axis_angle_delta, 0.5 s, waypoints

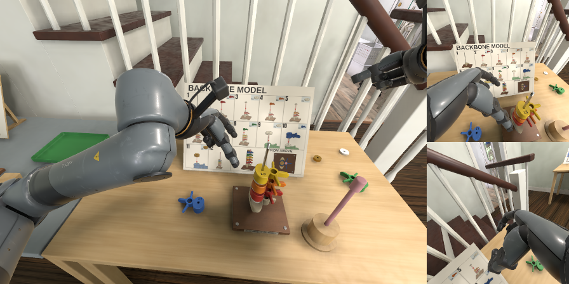R 606 -337 1093, 62 45 -64, 50 -86 -12, 26, tips 17 17 107, 27 75 109, 6 44 75, -13 40 66. L 450 -19 993, -2 -59 -81, -99 -8 8, 56, tips 17 4 124, 28 -93 125, 6 -43 74, -13 -40 66. Base. Head 3 39. Camera 136 4 1261, 77 4 -63, 5 -100 0

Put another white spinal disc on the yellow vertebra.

right position: 0.0 0.0 0.0; thumb: 0.0 0.0 0.0; index: 0.0 0.0 0.0; middle: 0.0 0.0 0.0; ring: 0.0 0.0 0.0
left position: 3.4 6.8 8.7; rotation: 0.89 0.07 0.46 1.0; gripper: 3.7; thumb: 0.0 -1.3 -0.7; index: -0.1 1.6 -1.6; middle: 0.0 -0.1 -0.1; ring: 0.0 0.0 -0.1
base: 0.0 0.0 0.0
